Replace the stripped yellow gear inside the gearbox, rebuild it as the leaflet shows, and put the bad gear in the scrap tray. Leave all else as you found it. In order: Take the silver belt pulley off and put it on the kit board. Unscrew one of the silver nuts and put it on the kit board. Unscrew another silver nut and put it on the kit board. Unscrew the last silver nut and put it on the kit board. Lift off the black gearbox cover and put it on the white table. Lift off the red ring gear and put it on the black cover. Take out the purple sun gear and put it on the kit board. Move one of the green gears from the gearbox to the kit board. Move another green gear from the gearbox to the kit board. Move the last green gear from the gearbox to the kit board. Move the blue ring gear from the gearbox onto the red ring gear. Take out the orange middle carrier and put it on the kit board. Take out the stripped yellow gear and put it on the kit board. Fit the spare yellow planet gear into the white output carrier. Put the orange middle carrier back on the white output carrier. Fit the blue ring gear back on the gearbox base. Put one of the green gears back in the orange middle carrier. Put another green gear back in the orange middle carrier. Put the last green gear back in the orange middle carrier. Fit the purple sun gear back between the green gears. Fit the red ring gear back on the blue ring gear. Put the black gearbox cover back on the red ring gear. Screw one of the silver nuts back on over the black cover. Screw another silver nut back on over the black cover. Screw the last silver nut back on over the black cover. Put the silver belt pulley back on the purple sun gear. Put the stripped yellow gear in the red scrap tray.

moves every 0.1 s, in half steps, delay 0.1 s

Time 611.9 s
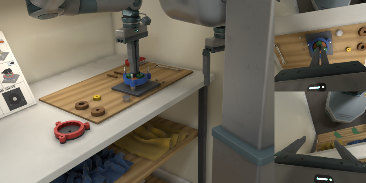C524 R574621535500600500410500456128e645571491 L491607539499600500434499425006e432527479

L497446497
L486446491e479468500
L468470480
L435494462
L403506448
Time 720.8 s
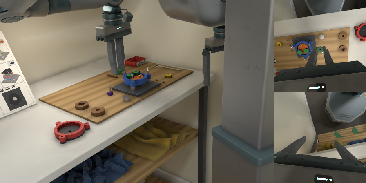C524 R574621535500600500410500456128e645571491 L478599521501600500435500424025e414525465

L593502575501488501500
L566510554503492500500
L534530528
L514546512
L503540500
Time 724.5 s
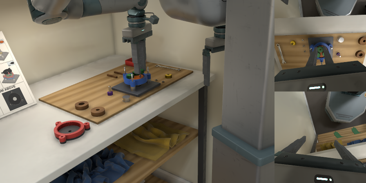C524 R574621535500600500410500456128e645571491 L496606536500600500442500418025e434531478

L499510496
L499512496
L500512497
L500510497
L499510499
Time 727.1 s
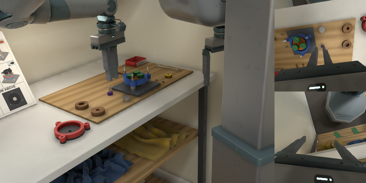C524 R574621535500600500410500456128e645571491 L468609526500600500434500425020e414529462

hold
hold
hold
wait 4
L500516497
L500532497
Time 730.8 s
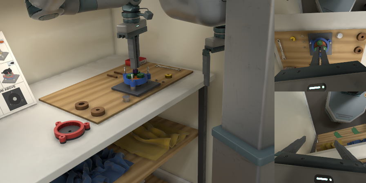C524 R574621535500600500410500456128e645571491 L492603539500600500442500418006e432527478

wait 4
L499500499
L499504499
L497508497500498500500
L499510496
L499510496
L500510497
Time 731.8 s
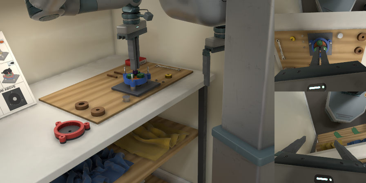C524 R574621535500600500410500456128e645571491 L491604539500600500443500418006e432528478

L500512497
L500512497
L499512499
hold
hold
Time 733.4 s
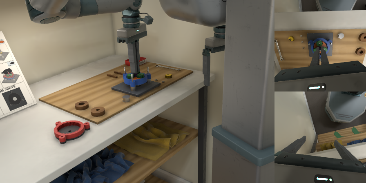C524 R574621535500600500410500456128e645571491 L491607539500600500443500418006e433530478

hold
hold
L499498496500500500514
hold
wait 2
L499480499
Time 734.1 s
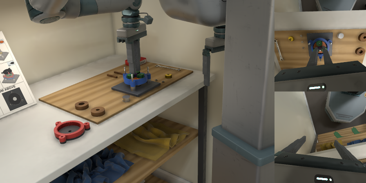C524 R574621535500600500410500456128e645571491 L491607539500600500443500418020e433530478

L499448499
L499434499
L500450497
L487480477500502500540
L463498442500502500540
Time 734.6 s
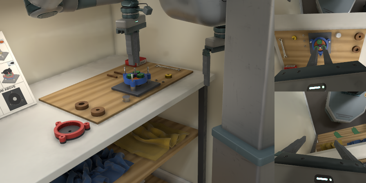C524 R574621535500600500410500456128e645571491 L491598539500600500443500418020e431526478

L436504407500504500540e418506431
L420508380500504500540e399502411
L414514370500506500540
L415522369500504500540
L417530370499506499540
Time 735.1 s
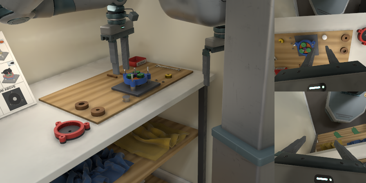C524 R574621535500600500410500456128e645571491 L477600519500600501440501420060e415527465

L416534373499504499540
L415538372497506500515
L415538372e432496372
L417538370499506501500e438488370
L418538372e444482367
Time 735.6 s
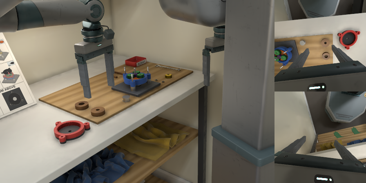C524 R574621535500600500410500456128e645571491 L459608492500600500438501422102e398528439

L419538373500506500500
L419538376
L428534389499504499500
L442532410499504501500
L460524439
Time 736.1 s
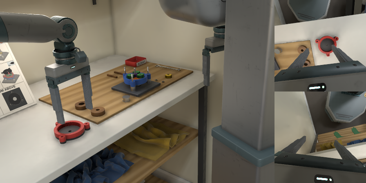C524 R574621535500600500410500456128e645571491 L443616467501600501435501424102e388524409

hold
L493504487
hold
hold
hold
hold
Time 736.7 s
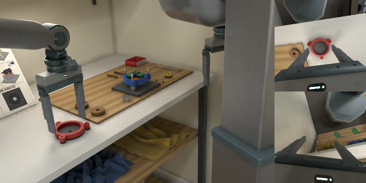C524 R574621535500600500410500456128e645571491 L439618461500600500434500425102e386522401

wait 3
L500512500
L500524500
L501532499
L501526499
L502516496
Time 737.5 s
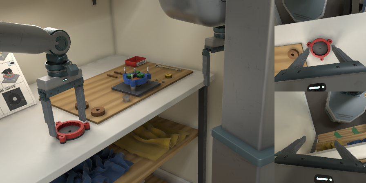C524 R574621535500600500410500456128e645571491 L439622462500600500434500425102e387524402

hold
hold
hold
L500498500500500500485
hold
hold
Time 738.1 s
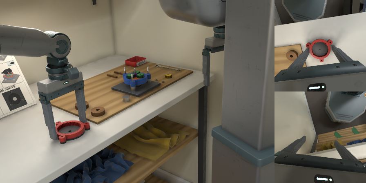C524 R574621535500600500410500456128e645571491 L439624461500600500434500425098e387525401

hold
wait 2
L501464499e493480501
L503436500e487468498
L505432506e488468505
L515456516
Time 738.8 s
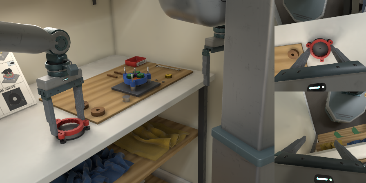C524 R574621535500600500410500456128e645571491 L439619462500600500434500425091e386523401

L539472551
L561472590
L580466620
L589460630e546526653
L592460630e551516654
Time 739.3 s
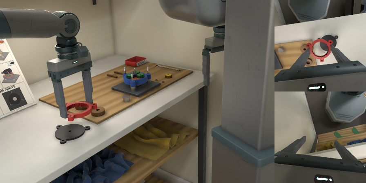C524 R574621535500600500410500456128e645571491 L447611474500600500434500425091e389525416

L591458629e559508650
L591460629e567502645
L589460630
L589462630
L589466630
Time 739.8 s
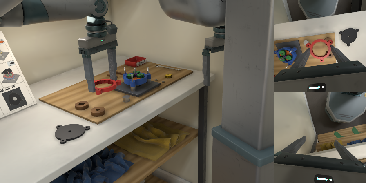C524 R574621535500600500410500456128e645571491 L466603502500600499434499425091e402527447

L589472630
L589482630
L584492624e602490599
L575502608
L549512572504502499500
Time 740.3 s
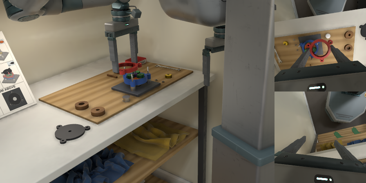C524 R574621535500600500410500456128e645571491 L485599530500600499434499425091e423526472

L525520537
hold
L497510497
hold
hold
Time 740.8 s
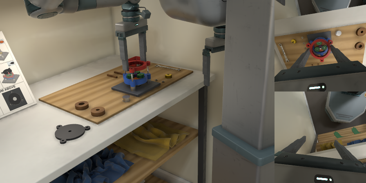C524 R574621535500600500410500456128e645571491 L491602539501600500434501425091e431526478

hold
hold
hold
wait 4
L500502497500498500500
L500506497
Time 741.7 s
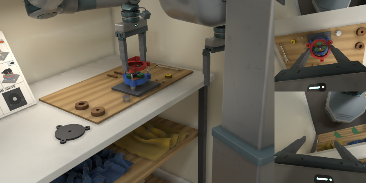C524 R574621535500600500410500456128e645571491 L491602539501600500434501425091e431527478

L500510497
L499512499
L499512499
L500512497
L500510497
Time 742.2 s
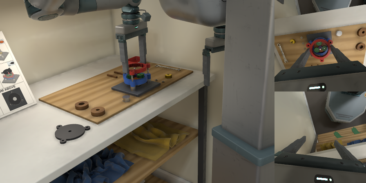C524 R574621535500600500410500456128e645571491 L491604539500600500434500425091e432528478

L500510497
L500510497
L499512496
L499512496
L500512497
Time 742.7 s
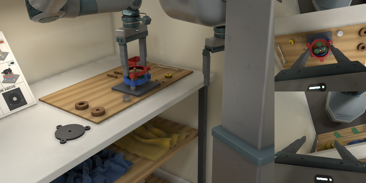C524 R574621535500600500410500456128e645571491 L491607539500600500434500425091e432529478

L500512497
L500512497
L500514497
L500498497
hold
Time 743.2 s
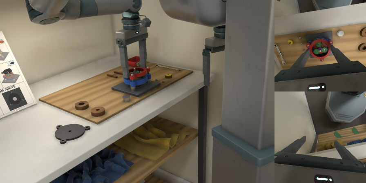C524 R574621535500600500410500456128e645571491 L491609539500600501434501425091e433530477

hold
hold
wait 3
L500500497
L500504497
L500510497
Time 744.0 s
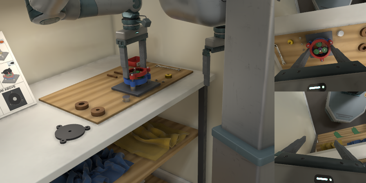C524 R574621535500600500410500456128e645571491 L491609539500600500434501425091e433530477

L500514497
L500516497
L500498497
hold
hold
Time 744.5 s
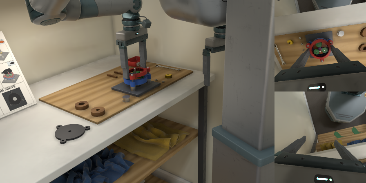C524 R574621535500600500410500456128e645571491 L491609539500600500434501425091e433531477

hold
hold
hold
L500482497500500500500
L500472497
